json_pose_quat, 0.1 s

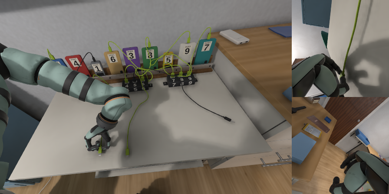R 446 -326 215, 0 0 -100, -1 -100 0, 15, tips 14 20 91, 14 59 92, 6 36 62. L 304 247 10, -53 -20 -83, 36 -93 0, 3, tips 15 -27 90, 15 -48 91, 5 -37 59. Base. Head 16 33. Camera 236 25 436, 60 23 -76, 26 -96 -8
{"right": {"position": [0.446, -0.326, 0.215], "rotation": [0.001, -1.000, 0.006, 0.000], "gripper": 0.015, "thumb": [0.014, 0.020, 0.091], "index": [0.014, 0.059, 0.092], "middle": [0.006, 0.036, 0.062]}, "left": {"position": [0.304, 0.247, 0.010], "rotation": [0.053, 0.939, 0.176, -0.291], "gripper": 0.003, "thumb": [0.015, -0.027, 0.090], "index": [0.015, -0.048, 0.091], "middle": [0.005, -0.037, 0.059]}, "base": [0.000, 0.000, 0.000], "head": [0.281, 0.575]}

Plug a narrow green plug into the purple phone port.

{"right": {"position": [0.445, -0.326, 0.215], "thumb": [0.015, 0.020, 0.091], "middle": [0.006, 0.036, 0.063]}, "left": {"position": [0.316, 0.246, 0.044], "rotation": [0.033, 0.947, 0.195, -0.255], "gripper": 0.000, "thumb": [0.015, -0.029, 0.089], "index": [0.016, -0.045, 0.090], "middle": [0.005, -0.037, 0.056]}, "head": [0.279, 0.575]}
